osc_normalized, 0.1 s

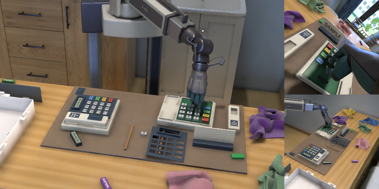R 606 241 72, -14 4 -99, 95 -29 -14, 10, tips 15 27 122, 15 68 123, 6 36 87, -8 31 78, -18 32 70. Base. Camera 1986 -190 1025, -83 12 -54, 12 99 3

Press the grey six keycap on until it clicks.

[-0.003, -0.013, 0.003, 0.000, 0.000, 0.000, 0.79, 0.000, 0.000, 0.000, 0.000, 0.000, 0.000, 0.000, 0.000, 0.000, 0.000, 0.000, 0.000, 0.000, 0.000, 0.000, 0.000, 0.000, 0.000]
